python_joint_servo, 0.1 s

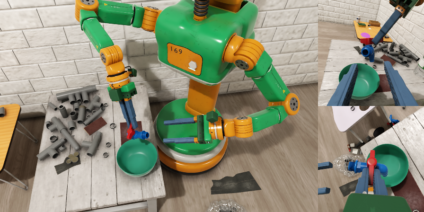R joints 114 43 -117 120 94 -43 66, 372 -36 219, 24 46 -86, 21 -89 -41, 8. L joints -21 44 5 131 96 -48 145, 326 72 215, 44 -85 -30, -80 -52 30, 48. Torso joints 379. Camera 702 313 839, -54 -39 -75, -59 81 0
right.servo_j([1.996, 0.753, -2.038, 2.096, 1.638, -0.743, 1.152])
right.gripper.move(0.008)
left.servo_j([-0.358, 0.772, 0.086, 2.289, 1.681, -0.832, 2.529])
left.gripper.move(0.048)
torso.move(0.379)

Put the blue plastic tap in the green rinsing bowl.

right.servo_j([2.024, 0.724, -2.022, 2.115, 1.656, -0.772, 1.038])
right.gripper.move(0.000)
left.servo_j([-0.333, 0.765, 0.048, 2.285, 1.648, -0.821, 2.547])
